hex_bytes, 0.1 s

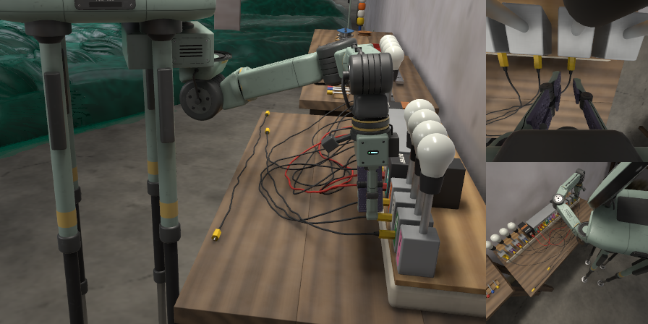R 245 450 927, 11 99 -2, -11 -1 -99, 21. Base. Camera 588, 1 37 93, 100 -2 0

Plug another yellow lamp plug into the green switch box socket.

74D7467BB81480279DB69800800800
